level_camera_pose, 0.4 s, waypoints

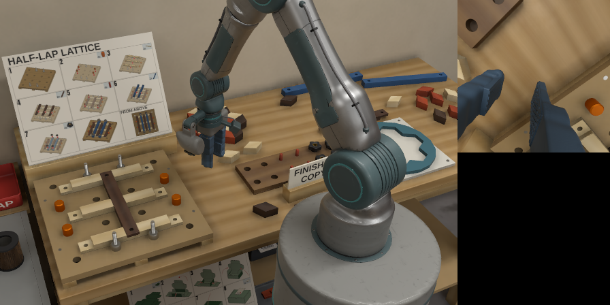R -32 974 1239, -1 100 -1, -53 -1 -85, 39. Base. Camera 1077, 1 60 80, 100 -2 0
R492743560499600499447499415039 B500500500

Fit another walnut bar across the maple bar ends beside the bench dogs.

R524743582500600500475500403039
